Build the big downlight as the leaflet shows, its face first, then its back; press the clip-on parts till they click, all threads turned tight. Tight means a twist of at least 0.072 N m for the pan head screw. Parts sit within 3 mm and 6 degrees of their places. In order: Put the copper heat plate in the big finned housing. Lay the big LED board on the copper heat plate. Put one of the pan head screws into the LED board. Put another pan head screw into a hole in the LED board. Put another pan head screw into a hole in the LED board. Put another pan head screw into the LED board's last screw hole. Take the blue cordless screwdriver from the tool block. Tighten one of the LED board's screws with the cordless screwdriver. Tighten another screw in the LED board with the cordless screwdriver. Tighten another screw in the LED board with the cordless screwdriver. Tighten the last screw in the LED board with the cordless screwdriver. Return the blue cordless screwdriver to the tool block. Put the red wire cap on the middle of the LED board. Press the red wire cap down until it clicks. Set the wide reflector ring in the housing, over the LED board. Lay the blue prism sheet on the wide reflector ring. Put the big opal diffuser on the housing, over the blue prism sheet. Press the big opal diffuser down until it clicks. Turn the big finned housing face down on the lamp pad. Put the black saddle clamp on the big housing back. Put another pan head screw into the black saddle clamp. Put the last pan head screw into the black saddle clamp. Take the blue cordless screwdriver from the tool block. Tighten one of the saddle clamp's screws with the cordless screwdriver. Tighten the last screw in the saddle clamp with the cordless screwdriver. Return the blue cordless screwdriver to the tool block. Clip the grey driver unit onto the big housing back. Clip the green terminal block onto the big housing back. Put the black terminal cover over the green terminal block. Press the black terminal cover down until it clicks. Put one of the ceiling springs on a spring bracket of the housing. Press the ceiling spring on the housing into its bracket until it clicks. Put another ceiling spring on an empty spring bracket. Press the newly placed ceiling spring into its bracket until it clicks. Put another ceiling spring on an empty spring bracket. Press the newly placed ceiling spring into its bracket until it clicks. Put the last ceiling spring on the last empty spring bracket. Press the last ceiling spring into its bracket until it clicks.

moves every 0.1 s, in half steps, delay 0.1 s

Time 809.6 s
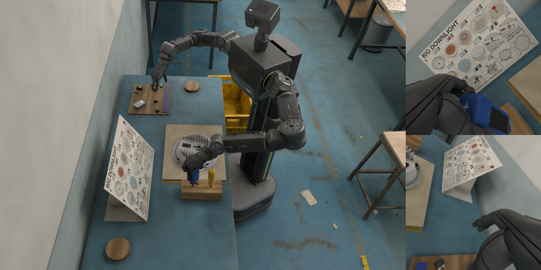C546 R454800625500600500444500417081t513490603i520589604m505589605r492534555l482533550e509772704 L502800484500600500600500508049t517494605i521432605m503433604r492464547l482465543e596731477

Lt499505499i500495500m500494500r500500501l500500501
Lt498508499i499490500m501488500l500501501
Lt497507499i499490500r500501505l500501503
Lt497504500m502494500r500501503l501502504
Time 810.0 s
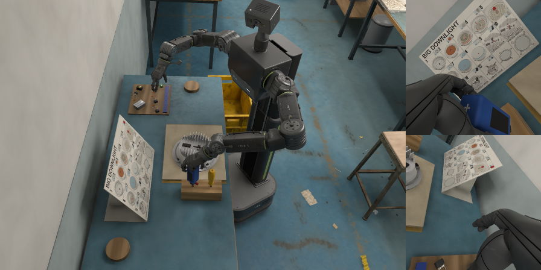C546 R454800625500600500444500417081t513490603i520589604m505589605r492534555l482533550e509772704 L502799484500600500600500508065t516500604i520423605m504422605r492465549l482466544e596731477

Lm501498500l501501505
Lt498500500r500500502
hold
Ll500500502
Lr500500502
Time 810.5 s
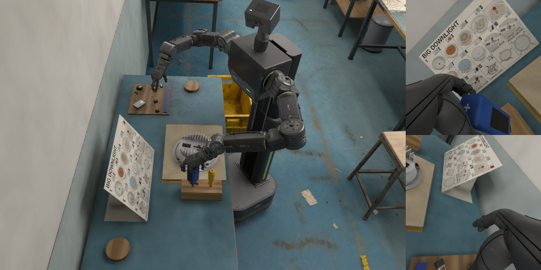C546 R454800625500600500444500417081t513490603i520589604m505589605r492534555l482533550e509772704 L502799484500600500600500508069t513501604i520420605m505420605r492465553l482467549e596731477

L501496501
L501494501
L501488501r500501501
L503482500
L503474500
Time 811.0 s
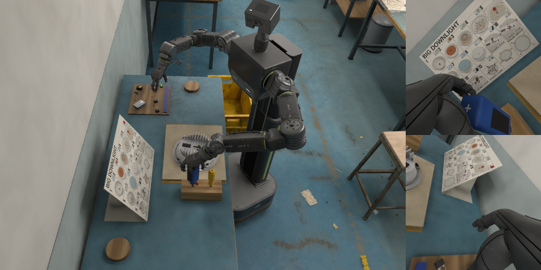C546 R454800625500600500444500417081t513490603i520589604m505589605r492534555l482533550e509772704 L502798484500600500600500508069t513501604i520420605m505420605r492466555l482467550e596731477

L503468500t500499500i500501500m500501500
L503466500500490500500
L503468500500480500500t500498500i500502500
L503476500500468500500i500501500
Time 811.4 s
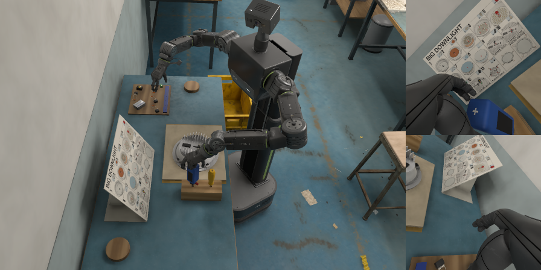C546 R454800625500600500444500417081t513490603i520589604m505589605r492534555l482533550e509772704 L502793484500600500599500511067t513501604i520421605m505421605r492466555l482467550e597729477

L501486501500460500500t500498500i500501500
L501492501500456500500i500501500m500502500e487488501
L501494501500454500500t500498500i500502500
L501494501500454500500m500502500
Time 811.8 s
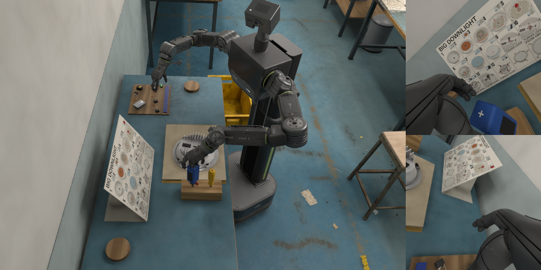C546 R454800625500600500444500417081t513490603i520589604m505589605r492534555l482533550e509772704 L502791484500600500594500533064t513499604i520422605m505422605r492466555l482467550e596728478

L501494501499454501500i500502500m500502500
L501494501499454501500
L501494501500456500500t500498500i500502500m500502500
L501494501500458500500
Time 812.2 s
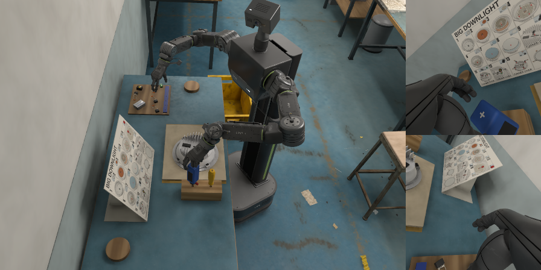C546 R454800625500600500444500417081t513490603i520589604m505589605r492534555l482533550e509772704 L502790484500600500582500557061t513498604i520424605m505424605r492466555l482467550e592727478

L503496500500460500500
L503496500500472500500
hold
hold
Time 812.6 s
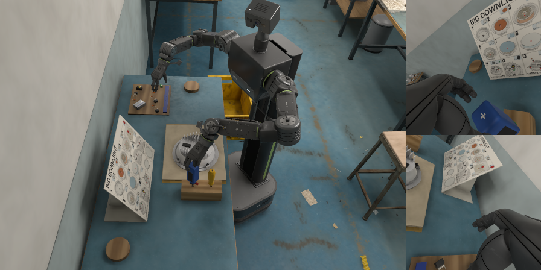C546 R454800625500600500444500417081t513490603i520589604m505589605r492534555l482533550e509772704 L502789484500600501569500573058t513496604i520426605m505425605r492466555l482467550e589727478

hold
hold
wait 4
L503506500499492499500
L503514500497486500500e479494504
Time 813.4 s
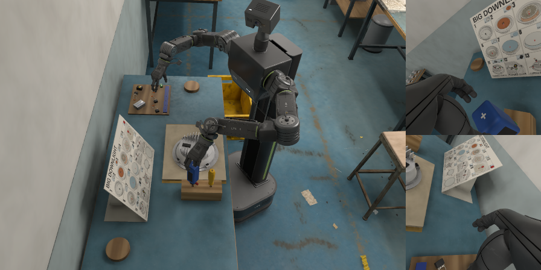C546 R454800625500600500444500417081t513490603i520589604m505589605r492534555l482533550e509772704 L502790484500600500567500574058t513496604i520426605m505425605r492466555l482467550e589727478

L503522500497482500500e477500503
L503528500499486501500
L503536500500492500500
L503540500500496500500
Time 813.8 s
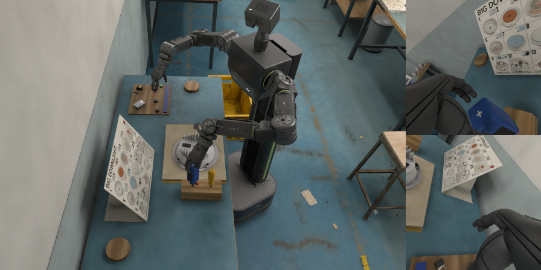C546 R454800625500600500444500417081t513490603i520589604m505589605r492534555l482533550e509771704 L502794484500600500561500579058t513496604i520426605m505425605r492466555l482467550e586728479

L503530500
hold
hold
hold
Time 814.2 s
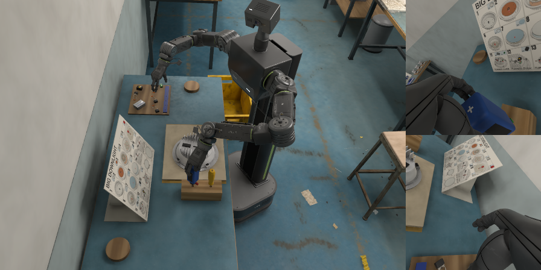C546 R454800625500600500444500417081t513490603i520589604m505589605r492534555l482533550e509771704 L502798483500600499560500580058t513496604i520426605m505425605r492466555l482467550e585729478

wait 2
L503502500
L503506500
L503508500
L501510501
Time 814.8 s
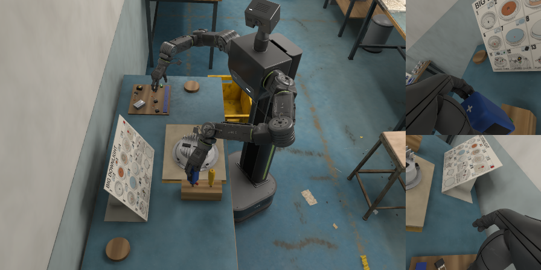C546 R454800625500600500444500417081t513490603i520589604m505589605r492534555l482533550e509771704 L502799483500600499560500580058t513496604i520426605m505425605r492466555l482467550e585730478

L501512501
L503512500
L503512500
L503510500
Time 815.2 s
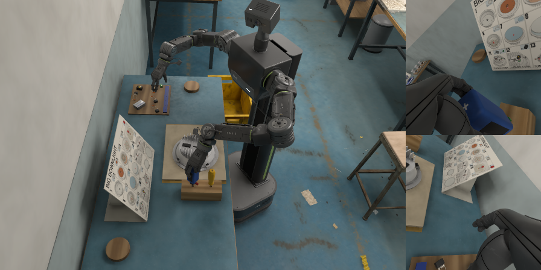C546 R454800625500600500444500417081t513490603i520589604m505589605r492534555l482533550e509771704 L502801483500600499560500580058t513496604i520426605m505425605r492466555l482467550e584731478

L501508501r500500501
hold
L501502501
hold
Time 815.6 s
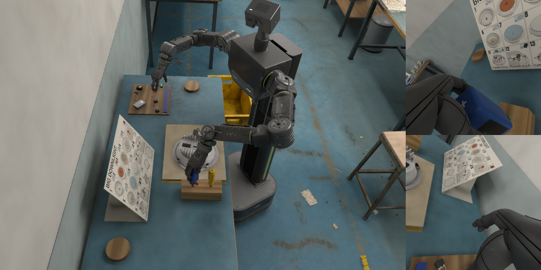C546 R454800625500600500444500417081t513490603i520589604m505589605r492534555l482533550e509771704 L502802483500600499560500580058t513496604i520426605m505425605r492466555l482467550e584731478

hold
Lt500498500i500501500
Lt500492500i500507500m500506500
Lt500487500i500513500m500512500
Lt500487500i500513500m500512500
Lt500489500i500512500m500512500
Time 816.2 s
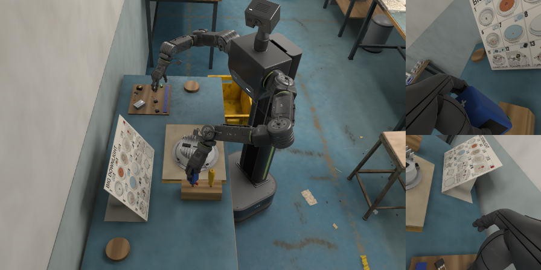C546 R454800625500600500444500417081t513490603i520589604m505589605r492534555l482533550e509771704 L502802483500600499560500580039t513486604i520435605m505434605r492466555l482467550e584731478

Lt500497500i499502500m500502500
Lt501482496i499508498m500507497r500500498l500500498
Lt502469490i498514496m500513495
Lt503466488i498518495m500516494r500500497l501500498
Lt502475493i499514498m500512497l501500498
Lt502478494i499512498m500510497r500500498
Lr500500498l500500498
Lr500500498l500500498
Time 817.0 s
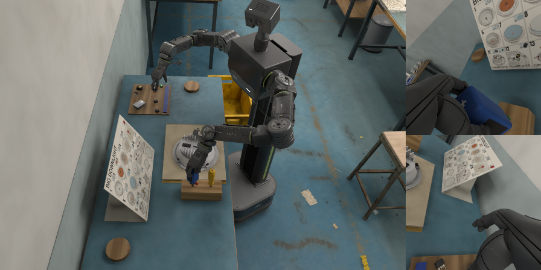C546 R454800625500600500444500417081t513490603i520589604m505589605r492534555l482533550e509771704 L502802483500600500560500580037t513485604i520436605m506435605r492466551l482467546e584732478

hold
Lr500500498l500500498
hold
hold
Lr500499498l500499499
hold
hold
hold
Lr499499499l500499499
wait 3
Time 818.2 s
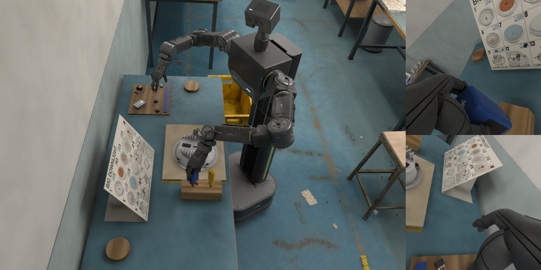C546 R454800625500600500444500417081t513490603i520589604m505589605r492534555l482533550e509771704 L502802483500600499560500580037t513485604i520436605m506435605r491464547l482465543e584731478

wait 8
L501496501
L501486501
L501470501
L501444501t503476493i499513497m499511497e510472501
L504422501500500500500t503472491i499515496m499513496e514462503
L504408501t503469490i498517496m499515496
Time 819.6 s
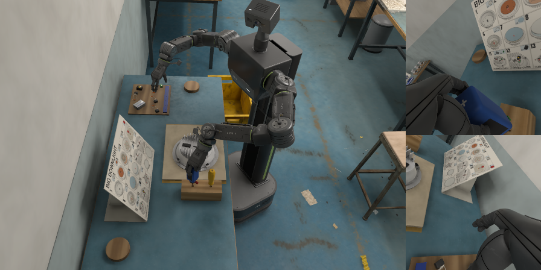C546 R454800625500600500444500417081t513490603i520589604m505589605r492534555l482533550e509772704 L502797483500600500560500580037t514485604i520436605m505435605r491464547l482465543e585728479

L503408500t503468489i498518496m499515495
L501434501
L501464501
hold
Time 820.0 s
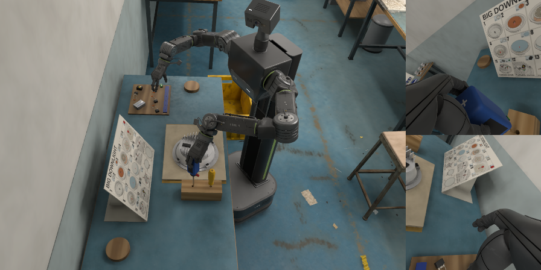C546 R454800625500600500444500417081t513490603i520589604m505589605r492534555l482533550e509772704 L502784484500600500560500580036t514485604i520436605m504436605r491464547l482465543e588724479

hold
hold
hold
hold
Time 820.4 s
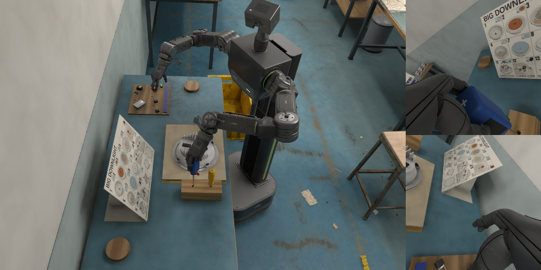C546 R454800625500600500444500417081t513490603i520589604m505589605r492534555l482533550e509772704 L502783484500600500560500580036t514485604i520436605m504436605r491464547l482465543e588724479

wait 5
Lt502468489
hold
hold
hold
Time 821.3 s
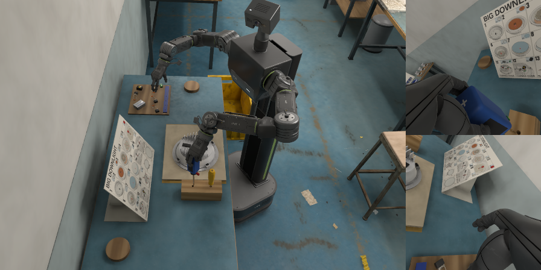C546 R454800625500600500444500417081t513490603i520589604m505589605r492534555l482533550e509772704 L502783484500600500560500580036t513485604i520436605m504436605r491464547l482465543e588724479

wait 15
Lt501468489
hold
R499488501500498500500t500510501i500495501m500494500 L503490500
R493470504499496501500t500516501i500489501m500489500e487476504 L501482501
